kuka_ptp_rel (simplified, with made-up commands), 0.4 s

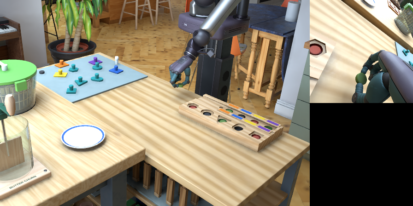R joints -75 63 -41 121 -5 -12 74, 431 195 68, 0 0 -100, 98 -18 0, 12, tips 17 26 106, 18 62 108, 7 44 64, -10 42 58, -22 41 52. Torso joints 845. Base. Camera 1576 1157 751, -64 -62 -46, -71 70 4

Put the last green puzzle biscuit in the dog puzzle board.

PTP_REL {A1 -2.99, A2 -0.74, A3 2.95, A4 -7.77, A5 -7.41, A6 1.16, A7 -2.66}
GRIP(8.0)
SET_ring({ring_x -0.9, ring_y 1.6, ring_z -1.2})
